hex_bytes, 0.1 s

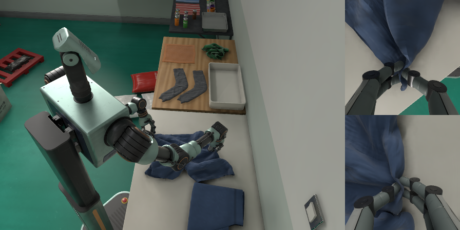R 269 1292 892, 7 98 17, 88 -14 46, 0, tips 0 -11 145, 12 2 146, -12 2 147. L -122 1303 1008, 26 93 -25, -69 0 -72, 0, tips 0 6 145, 12 -5 148, -12 -7 143. Base. Camera 1336, 1 74 67, 100 -1 0

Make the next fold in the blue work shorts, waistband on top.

7ED81A7F3800800800FFF800800800800800800800800800800800800800800800FFF800800800800800800800800800800800800
